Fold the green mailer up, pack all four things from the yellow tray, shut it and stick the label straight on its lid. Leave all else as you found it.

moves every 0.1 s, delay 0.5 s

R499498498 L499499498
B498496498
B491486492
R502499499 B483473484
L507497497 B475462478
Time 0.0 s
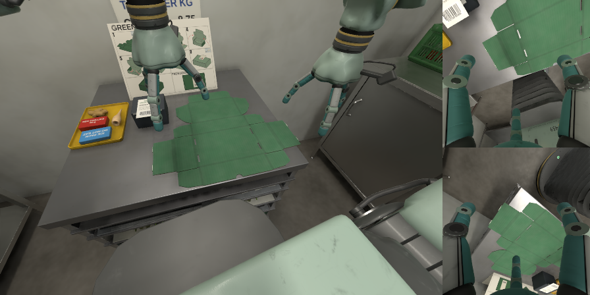C550 R564564340500600500407500463142t500418647i571541647m429541647e606486286 L471553332500600500593500537142t500582647i571459647m429459647e418505287 E478549

B471455474
B469452472
B471455473
B476463478
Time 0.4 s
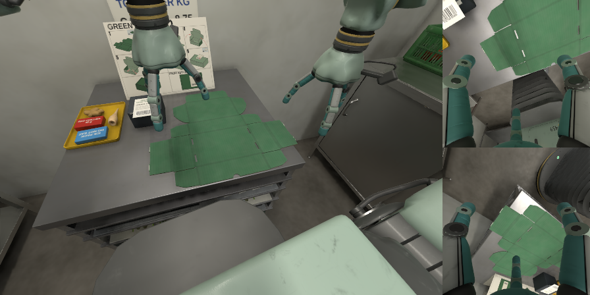C550 R565564340501600500407501463142t500418647i571541647m429541647e607486287 L472553332501600500593500537142t500582647i571459647m429459647e419505286 E478549

B483474485
B492487492
hold
hold
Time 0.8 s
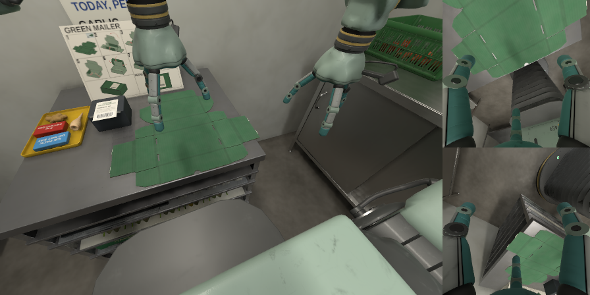C550 R564565340499600500407499463142t500418647i571541647m429541647e602486288 L471553332499600500593501536142t500582647i571459647m429459647e414505287 E478549

R499499499
hold
hold
hold
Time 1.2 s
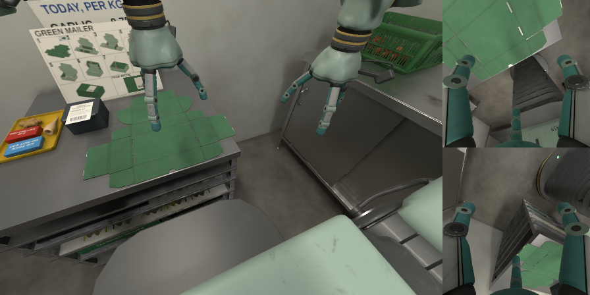C550 R562564340499600500407499463142t500418647i571541647m429541647e603486288 L470553332499600500593501537142t500582647i571459647m429459647e415505287 E478549

hold
hold
hold
hold
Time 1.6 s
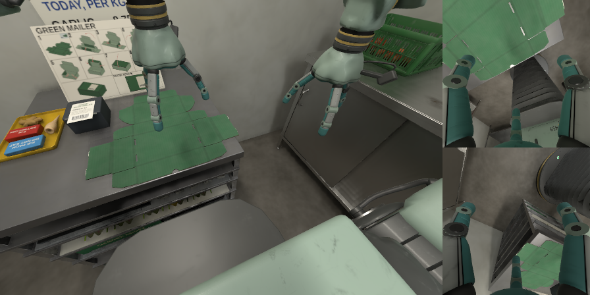C550 R564564340500600500407500463142t500418647i571541647m429541647e607486286 L472553332500600500593500537142t500582647i571459647m429459647e419505287 E478549

hold
hold
hold
R501498498
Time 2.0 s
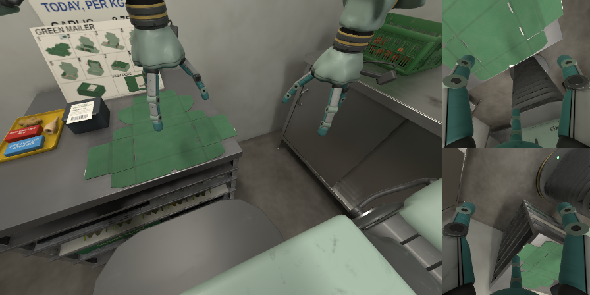C550 R564564340500600500407500463142t500418647i571541647m429541647e606486286 L471553332500600500593500537142t500582647i571459647m429459647e418505287 E478549

R504498498500501500500
R509498497501503500500
R513498496501504501500
R517498494501505501500e515509490
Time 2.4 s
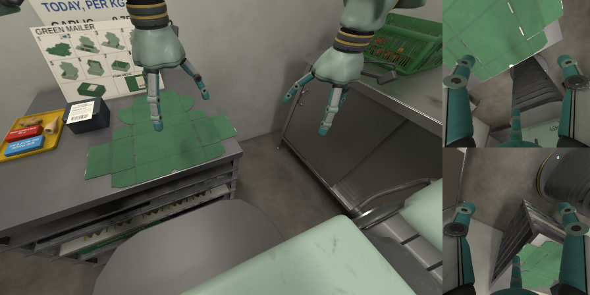C550 R564564340500600500407500463142t500418647i571541647m429541647e606486286 L471553332500600500593500537142t500582647i571459647m429459647e418505287 E478549

R521499493501506502500
R524500491501507502500
R525501491501507503500e522517484
R526503489500508503500e524520484
R527506488500508503500e525524484
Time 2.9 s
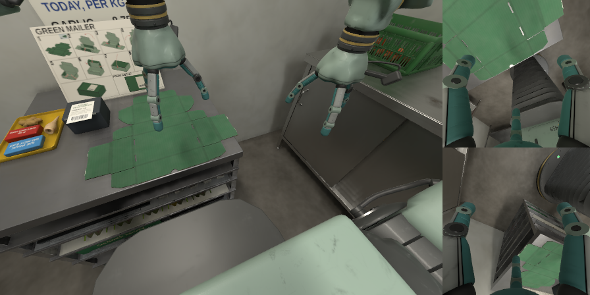C550 R566564340499600500406500465142t500418647i571541647m429541647e608487285 L471553332500600500593500537142t500582647i571459647m429459647e418505287 E478549

R527509487499508504500e526527484
R525512486499508505500e526531484
R523515486498507505500e526535486
R520518487498506505500e525538488
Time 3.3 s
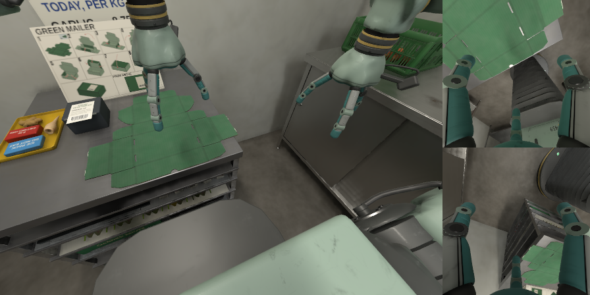C550 R573564338497600502404497472142t500418647i571541647m429541647e614491279 L471553332500600500593500537142t500582647i571459647m429459647e418505287 E478549

R516521487498505506500e523541492
R511523488497505506500e522544495
R505525490497503506500e520546499
R500526492497502506500e517549504
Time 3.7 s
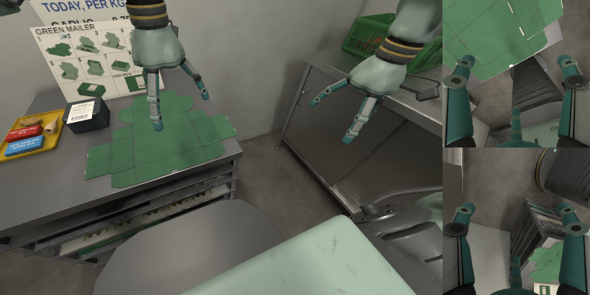C550 R582567334492600501402492481142t500418647i571541647m429541647e623499273 L471553332500600500593500537142t500582647i571459647m429459647e418505287 E478549

R495526494497500505500e513548509
R491525496496499505500e510548514
R487523499497497504500e506543518
R483521501497496503500e503541522
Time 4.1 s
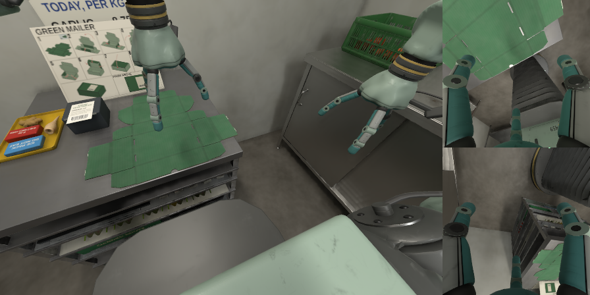C550 R588574330485599500402485488142t500418647i571541647m429541647e631512269 L471553332500600500593500537142t500582647i571459647m429459647e418505287 E478549

R480518503498495502500e500538525
R477515505498494500500e497536530
R476511506499493499500e494529532
R475508507500493498500e492524534
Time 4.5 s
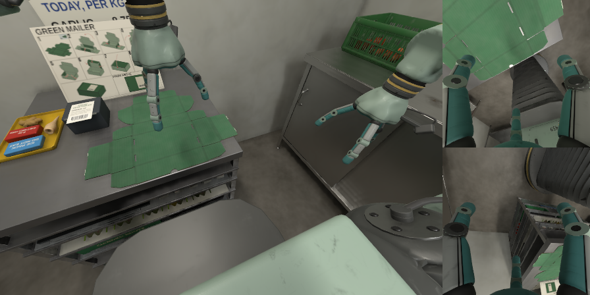C550 R587583328479598497403478490142t500418647i571541647m429541647e636527270 L471553332500600500593500537142t500582647i571459647m429459647e418505287 E478549

R476505508501493497500e489517534
R477502509501493496500e487512534 L499499498
R478499510502492495500
R480496510502493494500
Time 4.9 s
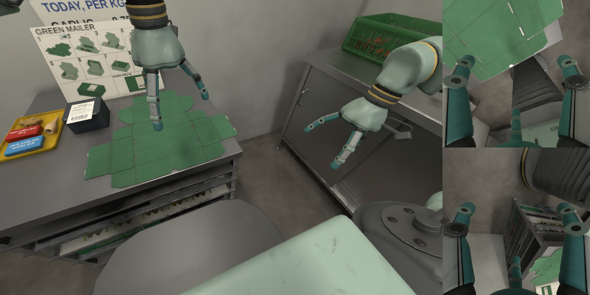C550 R581590329476597493404475486142t500418647i571541647m429541647e636540277 L471553332500600500593500537142t500582647i571459647m429459647e418505287 E478549

R482494509503493494500e485502530
R484492509504494494500e486496526 Le501500501
R486491508504495493500e485493523
R487490508504496493500e486490522
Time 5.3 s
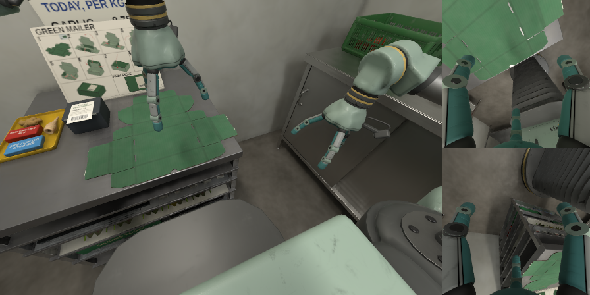C550 R574592332479597491405478478142t500418647i571541647m429541647e633546287 L471553332500600500593500537142t500582647i571459647m429459647e418505287 E478549

R489489507504496493500e487489520
R491489506504497494500e488490517
R493490505504497494500e490491514
R495491504503498495500e492491511
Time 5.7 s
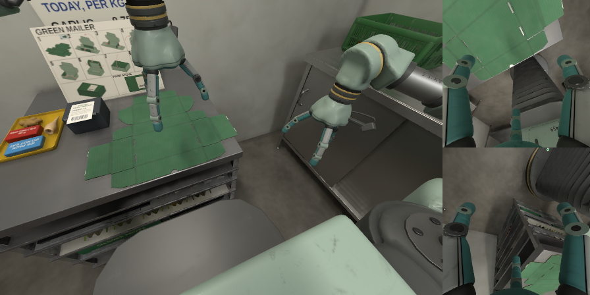C550 R568592335486599492406484470142t500418647i571541647m429541647e629548296 L471553332500600500593500537142t500582647i571459647m429459647e418505287 E478549

R496492503503499496500
R497493502502499497500
R498495501
hold
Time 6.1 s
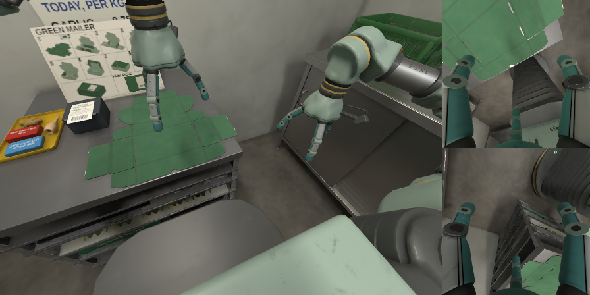C550 R565589338494600496406493465142t500418647i571541647m429541647e625544302 L471553332500600500593500537142t500582647i571459647m429459647e418505287 E478549

R499498499501500499500
R499498499
hold
R500498499500500500500
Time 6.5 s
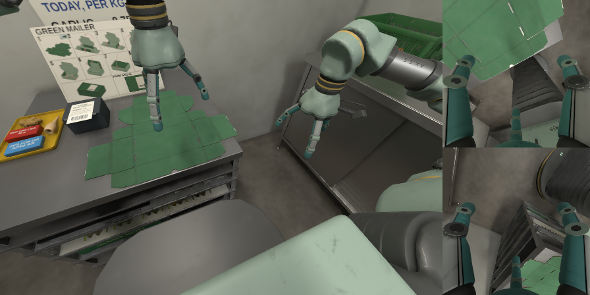C550 R564587340499600499407498464142t500418647i571541647m429541647e623542305 L471553332500600500593500537142t500582647i571459647m429459647e418505287 E478549

hold
E504499
E524494
E554487
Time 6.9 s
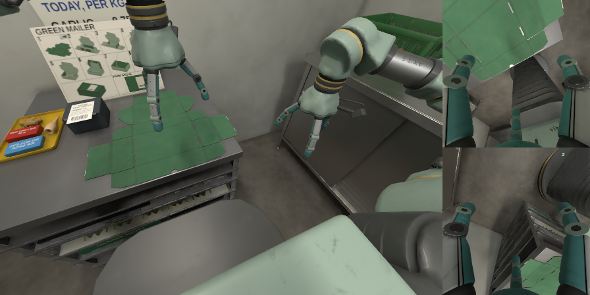C550 R564586340500600500407500463142t500418647i571541647m429541647e623541306 L471553332500600500593500537142t500582647i571459647m429459647e418505287 E478549

E585480
E603476
E602477
E580482
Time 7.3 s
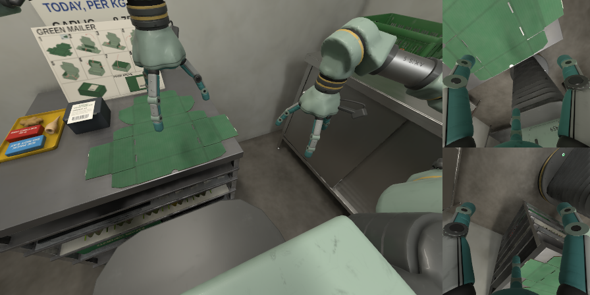C550 R565586340500600500407500464142t500418647i571541647m429541647e624541304 L472553332500600500593500536142t500582647i571459647m429459647e418505288 E479549

hold
hold
hold
hold
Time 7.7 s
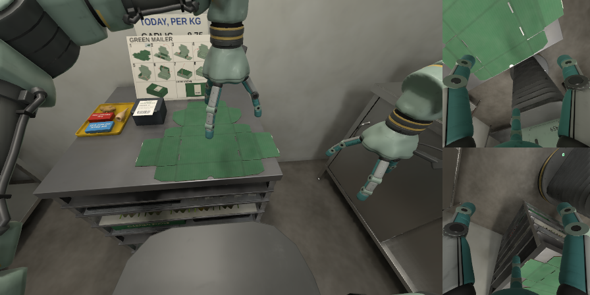C545 R599588310500600500400500498142t500418647i571541647m429541647e642543256 L509555334500600500600500502142t500582647i571459647m429459647e443507311 E499544

hold
hold
hold
Rt500488494i497498500m503498500
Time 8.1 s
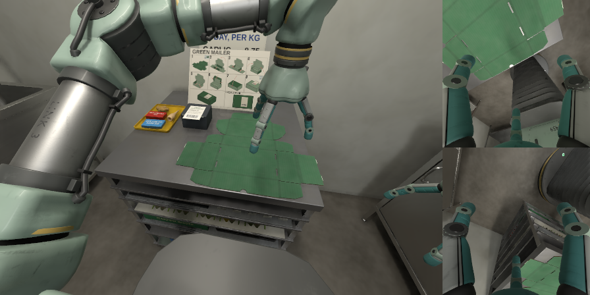C542 R614589286500600500402500520142t500418647i571541647m429541647e645544225 L532556329500600500598500480142t500582647i571459647m429459647e463508320 E511541

Rt500476485i485491504m515491504
Rt500474482i479488506m521488506
Rt500481485i479488504m521488504
Rt500491492i479488502m521488502
Ri479488500m521488500
Ri481489499m519489499
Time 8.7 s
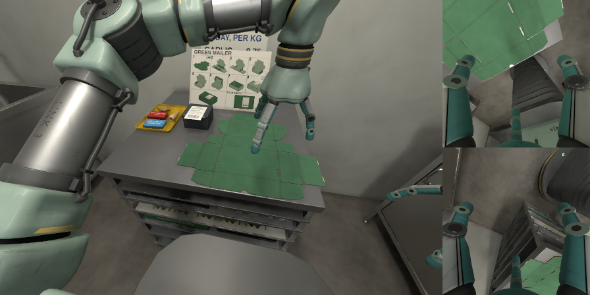C542 R614589286500600500402500520142t500412644i569540647m431540647e645544224 L532556329500600500598500480142t500582647i571459647m429459647e463508321 E511541

Ri483490499m517490499
Ri484491498m516491498
Ri485491498m515491498
Ri485492497m515492497
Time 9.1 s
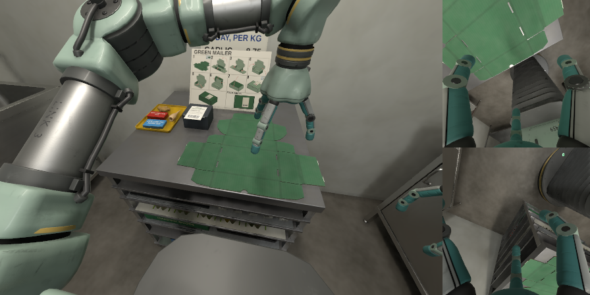C542 R614589286500600500402500520125t500389627i543525652m457525652e645544224 L532556329500600500598500480142t500582647i571459647m429459647e463508321 E511541

Ri487492496m513492496
Ri491495497m509495497
hold
hold
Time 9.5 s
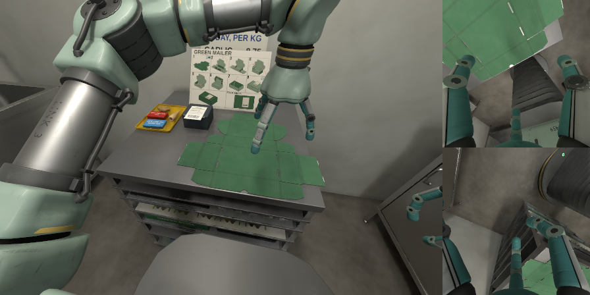C542 R614589286500600500402500520093t500388626i523513651m477513651e645544224 L532556329500600500598500480142t500582647i571459647m429459647e463508321 E511541

R498498499
R497497499
hold
hold
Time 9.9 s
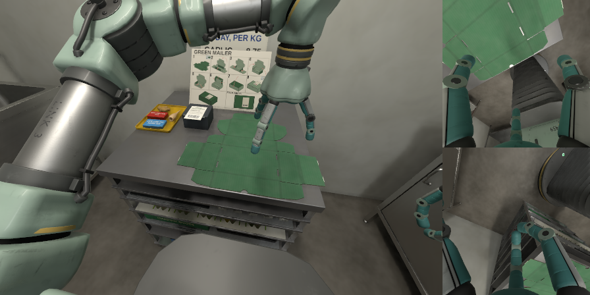C542 R614589286500600500402500520071t500388626i508505647m492505647e645544224 L532556329500600500598500480142t500582647i571459647m429459647e463508321 E511541

hold
R499498499
hold
hold
R498489508511505514500 L491511509500480500500
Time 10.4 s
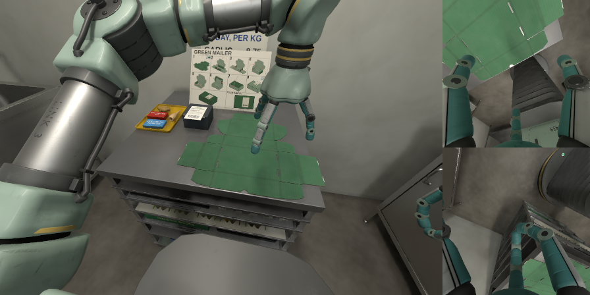C542 R614589286500600500402500520070t500388626i508504647m492504647e645544224 L532556329500600500598500480142t500582647i571459647m429459647e463508321 E511541

R496479519522510528500 L484525520500461500500
R494474534527519539500 L477539528500445500500
R491475546525525542500 L475546531500440500500
R489480556518529542500 L475551531500439500500
R487485561512530542500 L476555530500440500500e481547518
R486490563506530542500 L477558529501443500500e483552517
R486493564501528542500 L478560526501445500500e483551514
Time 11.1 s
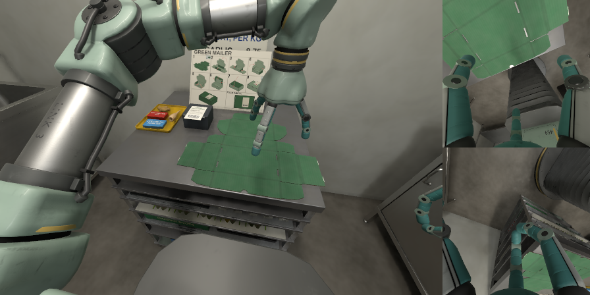C542 R613587288488599509404486523070t500388626i508504647m492504647e645546220 L530559332500600500600500496142t500582647i571459647m429459647e461510322 E511541

R486496564496526542500e500502535 L479560525501448500500e484551511
R485499564493524542500 L481558522500453500500
R485500564490522542500 L486542515500467500500
R484502564488520542500 L492523508500481500500
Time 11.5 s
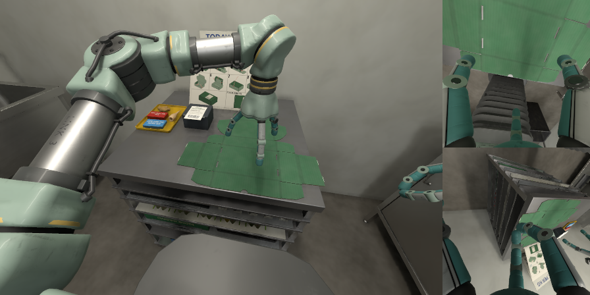C542 R609580305453580538430440539070t500388626i508504647m492504647e645549215 L523575342500600500581500559142t500582647i571459647m429459647e454523328 E511541

R484503564486518542500
R484504564484516542500
R484504564483513542500
R483505564482510542500 L498499499
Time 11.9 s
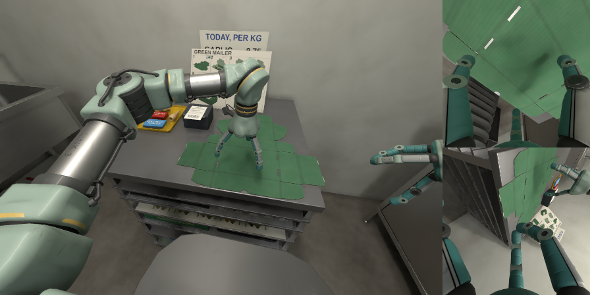C542 R604577326436554554477419555070t500388626i508504647m492504647e645550224 L517594350500600500535500594142t500582647i571459647m429459647e448539332 E511541

R482505564481508542500
R483505561481506540500
R487503543487504530500
hold
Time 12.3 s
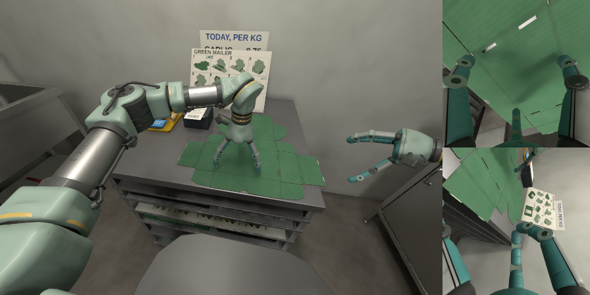C542 R599577347428531562526430566070t500388626i508504647m492504647e643554240 L515600352500600500519500598142t500582647i571459647m429459647e447543333 E511541

R497499507
R499498501499501502500
hold
hold
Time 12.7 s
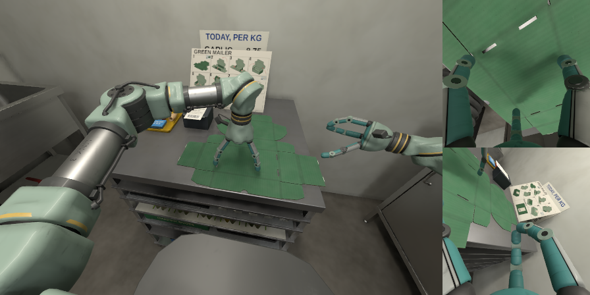C542 R594579368424510565558465573070t500388626i508504647m492504647e635563259 L515600352500600500519500598142t500582647i571459647m429459647e447543333 E511541

hold
R498498499
hold
L498498498
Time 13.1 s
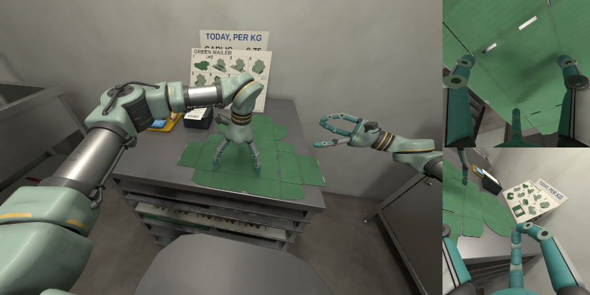C542 R593579374425502566564479574070t500388626i508504647m492504647e632566265 L515600352500600500519500598142t500582647i571459647m429459647e447543333 E511541

hold
hold
hold
L499509498
L500519497
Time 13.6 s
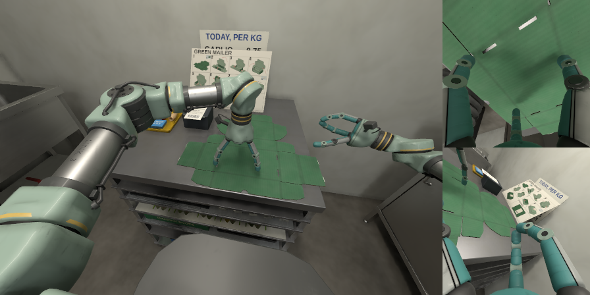C542 R593579374425502566564479574070t500388626i508504647m492504647e632566265 L515600352500600500519500598142t500582647i571459647m429459647e447543333 E511541

L500522497
L499518498
L499511499
L498505497
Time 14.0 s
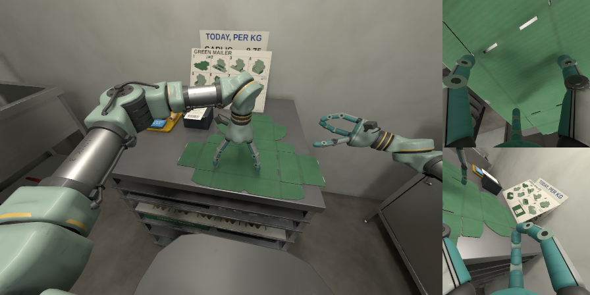C542 R593579374425502566564479574070t500388626i508504647m492504647e632566265 L515600352500600500519500598142t500582647i571459647m429459647e447543333 E511541

L496502488
L494502477
L492502468
L491502463
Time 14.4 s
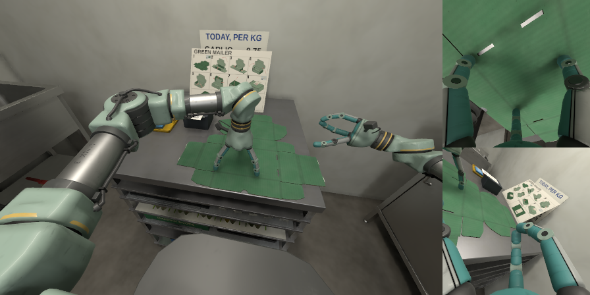C542 R593579374425502566564479574070t500388626i508504647m492504647e632566265 L515607352500600500519500598142t500582647i571459647m429459647e447547333 E511541

L491502462m501499500
L491502461t500498501i498499501
L491502462
L491502462t500497501m502498501
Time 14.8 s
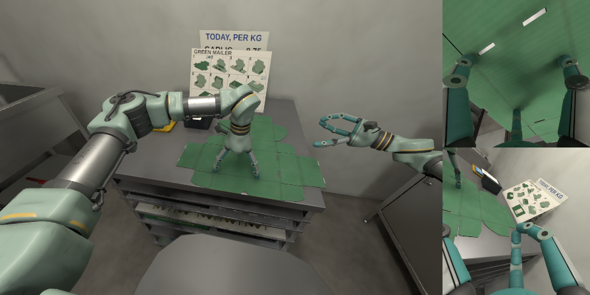C542 R593579374425502566564479574070t500388626i508504647m492504647e632566265 L514607348500600500519500598142t500583646i572460646m428460646e445548333 E511541

L490502462
L490502463
L492502473i497499501
Li497499500m503499500
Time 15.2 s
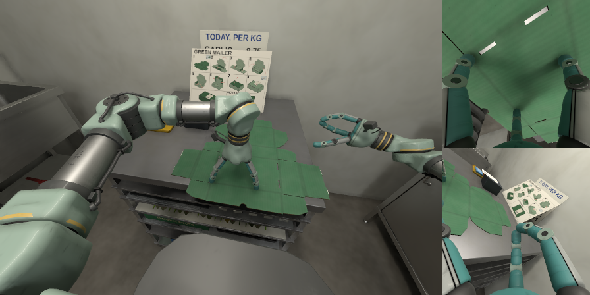C542 R593579374425502566564479574070t500388626i508504647m492504647e632566265 L512607337500600501519499598142t500583646i572460646m428460646e442549333 E511541

L497502492t500498501
Li497499500m503500500
hold
Lm503500501
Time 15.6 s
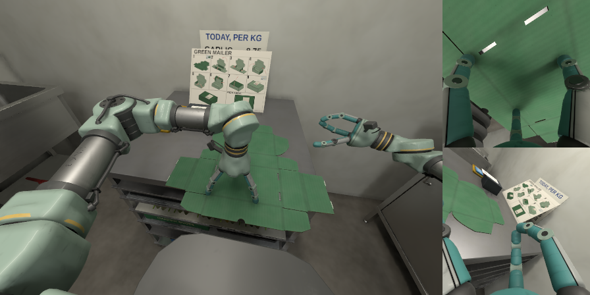C542 R593579374425502566564479574070t500388626i508504647m492504647e632566265 L509607326500600501519499598142t500582646i572459647m428459647e440550333 E511541

Lt500497501i497500501
hold
R499499499 Li497500502m503500502
R499502499 L498502497
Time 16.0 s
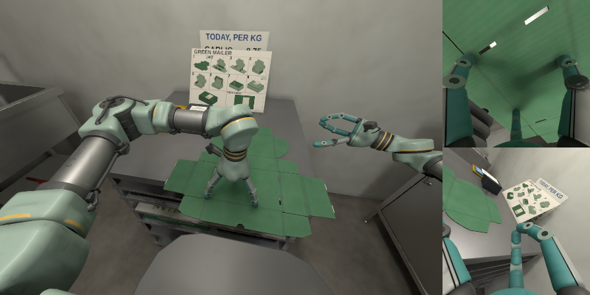C542 R593579374425502566564479574070t500388626i508504647m492504647e632566265 L509607323500600500519500598142t500583646i572459646m429459646e439550333 E511541

R498504499 L498502497500501500500i496500502
R498505499 Lm503501501
R498505499 L498503497
R498505499 L498505497502500499500t500497501
R498505499 L498506496507500499500i496501501
R498505499 L498505495514500497500
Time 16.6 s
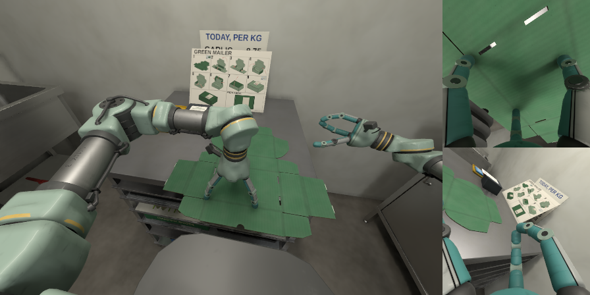C542 R593580374425502566564479574070t500388626i508504647m492504647e632566265 L509607323500600501519499598142t500582647i571458646m429458646e439550333 E511541

R498506499 L498505494520500496500i496501501
R498506499 L498504494523500496500
R499506500 L498504494524500496500m504501502
R499506500 L498504495523500496500
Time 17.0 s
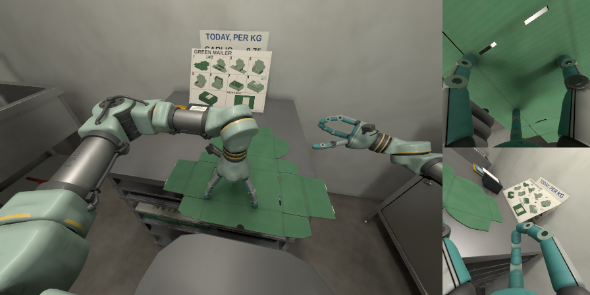C542 R593582374425502566564479574070t500388626i508504647m492504647e632567266 L509607323500600501520499598142t500582646i571458647m429459646e439550333 E511541

R499506500 L498504495520500496500i496501502
R499506499 L498504496516500497500
R498505499 L498503498511500498500
L499503499t500496502
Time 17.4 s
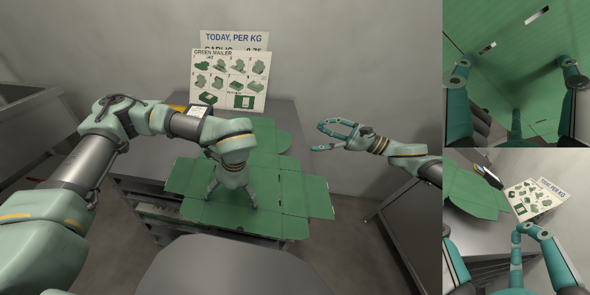C542 R593584374425502566564479574070t500388626i508504647m492504647e631569266 L509607323504598520519480596142t500582646i571459646m428459646e440548333 E511541

R487501502 Lm504501501
R469501506
R451502509
R440502511
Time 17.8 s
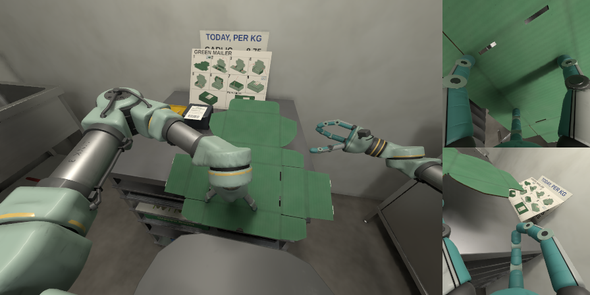C542 R593586374425502566564479574070t500388626i508504647m492504647e631570267 L509607322508591541518458589142t500582646i571459646m429459647e444545333 E511541

R437502511 Li496502502
R436501511 Lt500497501
R446501509 L499503501499500500500i495502502e498500500
R464500506 L499503501496500501500e495498500
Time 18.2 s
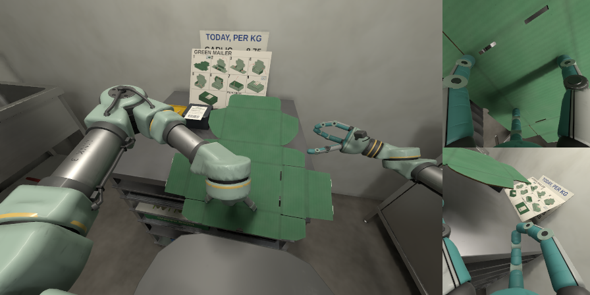C542 R590588375425502566564479574070t500388626i508504647m492504647e630571267 L509607322509588546517453587142t500582647i571459646m429459647e446544333 E511541

L499503503491500502500
R494499500 L499503504486500503500t500496501
Ri499499500 L499503505482500504500
Ri498499499 L499504505479500504500t500496501
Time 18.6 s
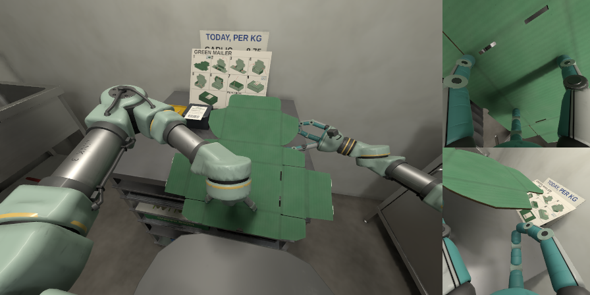C542 R571589379425502566564479574070t500388626i508504647m492504647e626573272 L509607322509588546517453587142t500582647i572459647m429459646e446544333 E511541

L499504505478500504500t500496501
Ri499500500 L499505504477500504500
Rt500501500 L499506504478501504500i496501501
Ri501500500 L499506503480500504500
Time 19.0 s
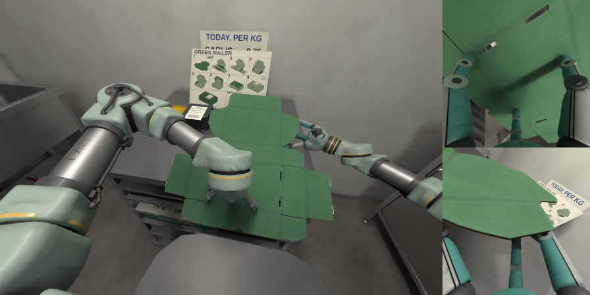C542 R562589380425502566564479574070t500388626i507504647m492504647e624575275 L509607322507592539518460590142t500582647i571459647m429459646e444543333 E511541

Ri500500499 L499506502484500503500
Lm503501502
Rt500498498
Rt500496498 L498506499496500501500t500496502
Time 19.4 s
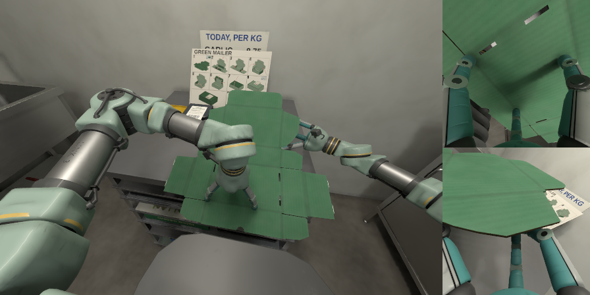C542 R562589381425502566564478573069t500389627i507504647m492504647e624575274 L509607323504598520519480596142t500582646i571459647m429459646e440546333 E511541

Rt500495497
hold
Rt500495496 Li496502502
R498498498499499500500t500494494 Lt500496502m503502501
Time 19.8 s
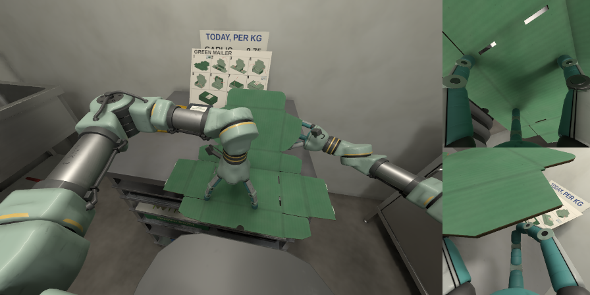C542 R562589380425502566564478573068t500390627i507504646m492504647e624575274 L509607323501600504520496598142t500582646i571459646m429458647e440547333 E511541

R495497492501497500500
R491497484502494500500t500496496
R488496479503492500500t500495495
R486495476504490500500 Lm502503501
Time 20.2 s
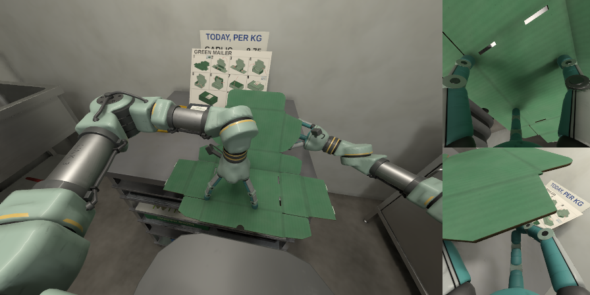C542 R562589380425502566564478574070t500389628i507504646m492504647e624575274 L509607323501600502520498598142t500582646i571459646m429459647e439548333 E511541

R486495475505490500500t500497497
R486497475506490500500
R489500481504492500500
R493502490502496500500t500496495 Lt500497501m502504501
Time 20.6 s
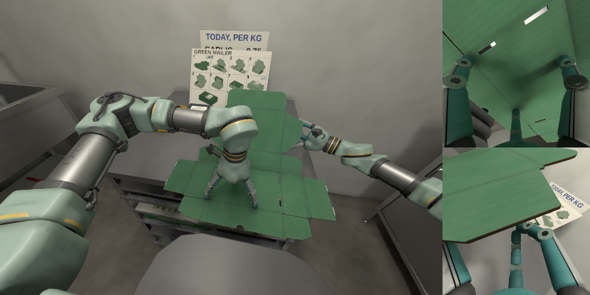C542 R561588379424501565563477574071t500387627i507504646m492504647e624575274 L509607323501600502521498598142t500582647i571459646m430458647e439548333 E511541

R503501508498502500500
R511501524494508499500t500495495
R516501536493511499500t500493494 Lt500497501i495502503
R517500542493512500500 Li494502503m501504502
